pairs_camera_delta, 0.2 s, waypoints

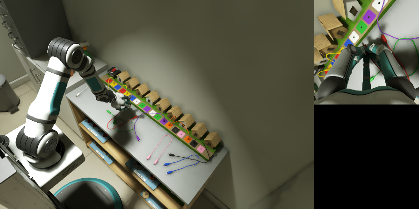R -198 1 1421, 45 24 86, -70 69 17, 12, tips 0 -13 147, 13 -4 147, 9 11 147, -9 11 147, -13 -4 147. Base. Camera 1203, 6 -64 -77

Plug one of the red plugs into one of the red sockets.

position x=-14 y=-31 z=-55 rotation rx=+2.9 ry=+0.5 rz=-1.5 grip=-12 thumb thumb_x=+0 thumb_y=+0 thumb_z=+0 index index_x=+0 index_y=+0 index_z=+0 middle middle_x=-5 middle_y=+0 middle_z=-2 ring ring_x=+5 ring_y=+0 ring_z=-1 little little_x=+0 little_y=+0 little_z=+0
